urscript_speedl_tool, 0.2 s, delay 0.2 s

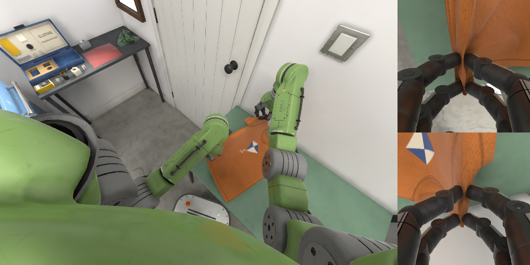R 315 596 430, -1 100 7, -52 -6 85, 0, tips 18 -6 147, 18 9 147, -18 5 148, -18 -11 147. L 53 640 257, 1 99 10, 53 8 -85, 0, tips 19 6 147, 18 -9 148, -18 -7 148, -18 9 147. Base. Camera 1565, 0 87 49, 100 0 0

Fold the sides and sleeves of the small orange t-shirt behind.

speedl(in_tool([-0.021, -0.025, -0.047, -0.03, -0.03, 0.13]), a=5) # right
rq_move(255) # right
set_thumb([0.000, 0.000, 0.000]) # right
set_index([0.000, 0.000, 0.000]) # right
set_middle([0.000, 0.000, 0.000]) # right
set_ring([0.000, 0.000, 0.000]) # right
speedl(in_tool([0.027, -0.020, -0.039, 0.04, 0.09, 0.12]), a=5) # left
rq_move(255) # left
set_thumb([0.000, 0.000, 0.000]) # left
set_index([0.000, 0.000, 0.000]) # left
set_middle([0.000, 0.000, 0.000]) # left
set_ring([0.000, 0.000, 0.000]) # left
set_base([0.000, 0.000, 0.00])
